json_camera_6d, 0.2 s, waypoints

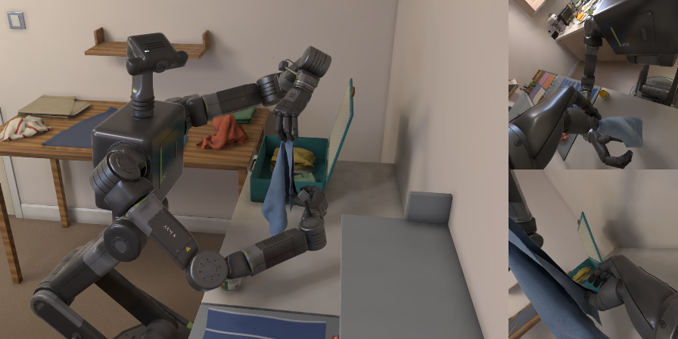R 138 73 1655, -51 -21 83, 82 -42 39, 17, tips 15 31 124, 21 64 125, 4 62 125, -13 63 122, -28 64 109. L 87 -95 1548, 0 90 44, 69 -32 65, 0, tips 11 -43 124, 21 -47 125, 9 -54 127, -13 -47 121, -28 -49 109. Base. Camera 951, 0 -90 -44
{"right": {"position": [0.138, 0.073, 1.655], "rotation": [-0.268, -0.882, -0.388, 0.816, -0.421, 0.395], "gripper": 0.017, "thumb": [0.015, 0.031, 0.124], "index": [0.021, 0.064, 0.125], "middle": [0.004, 0.062, 0.125], "ring": [-0.013, 0.063, 0.122], "little": [-0.028, 0.064, 0.109]}, "left": {"position": [0.087, -0.095, 1.548], "rotation": [-0.723, -0.302, 0.622, 0.691, -0.317, 0.650], "gripper": 0.000, "thumb": [0.011, -0.043, 0.124], "index": [0.021, -0.047, 0.125], "middle": [0.009, -0.054, 0.127], "ring": [-0.013, -0.047, 0.121], "little": [-0.028, -0.049, 0.109]}, "base": [0.000, 0.000, 0.000]}

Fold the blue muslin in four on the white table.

{"right": {"position": [0.137, 0.072, 1.656], "rotation": [-0.261, -0.884, -0.387, 0.815, -0.417, 0.403], "gripper": 0.003, "thumb": [0.015, 0.038, 0.124], "index": [0.021, 0.057, 0.125], "middle": [0.004, 0.054, 0.125], "ring": [-0.013, 0.054, 0.122], "little": [-0.028, 0.057, 0.109]}, "left": {"position": [0.087, -0.095, 1.548], "rotation": [-0.724, -0.301, 0.620, 0.690, -0.319, 0.650], "gripper": 0.000, "thumb": [0.021, -0.083, 0.101], "index": [0.018, -0.026, 0.114], "middle": [0.005, -0.038, 0.119], "ring": [-0.013, -0.047, 0.121], "little": [-0.028, -0.049, 0.109]}, "base": [0.000, 0.000, 0.000]}
